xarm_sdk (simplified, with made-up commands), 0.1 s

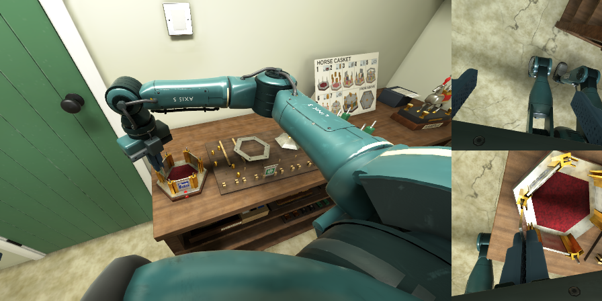R 468 -25 129, -1 -1 -100, 34 -94 1, 2. L 304 263 233, 1 0 -100, 0 -100 0, 110. Base. Head -29 43. Camera 101 -41 484, 63 -36 -69, -49 -87 0
right.set_servo_cartesian([468.5, -25.3, 128.7, 179.6, 0.6, 19.8])
right.set_gripper_position(17)
left.set_servo_cartesian([303.9, 262.6, 233.0, -179.7, -0.4, 0.0])
left.set_gripper_position(850)
base.move(0.0, 0.0, 0.0)
head.move(-29.4, 43.4)

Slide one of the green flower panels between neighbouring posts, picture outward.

right.set_servo_cartesian([469.1, -27.7, 124.3, 180.5, 0.1, 19.3])
right.set_gripper_position(1)
base.move(-0.2, -0.2, 0.0)
